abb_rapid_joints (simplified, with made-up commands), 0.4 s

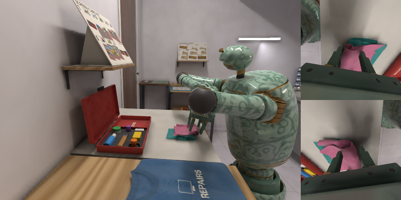R joints 118 23 -94 140 103 -92 58, 374 -19 50, 24 24 -94, -97 3 -24, 48. L joints 120 28 -94 143 115 -103 58, 377 77 50, 24 -5 -97, 97 1 24, 48. Torso joints 155. Base. Camera 533 934 427, 10 -96 -24, -99 -10 1
T_ROB_R: MoveAbsJ [118.0,22.9,-94.4,140.3,103.5,-92.1,57.5], v10, fine, tool0;
T_ROB_R: g_MoveTo 47.6;
T_ROB_L: MoveAbsJ [119.6,27.9,-94.4,142.7,115.0,-103.4,58.2], v10, fine, tool0;
T_ROB_L: g_MoveTo 47.6;
Set_torso [155.1];
Set_base [0.0,0.0,0.0];

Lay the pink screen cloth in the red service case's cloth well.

T_ROB_R: MoveAbsJ [115.8,21.9,-97.5,141.2,96.8,-93.4,60.1], v50, fine, tool0;
T_ROB_L: MoveAbsJ [117.4,26.8,-97.8,144.0,107.8,-104.6,61.4], v50, fine, tool0;
Set_base [0.0,-0.1,0.0];
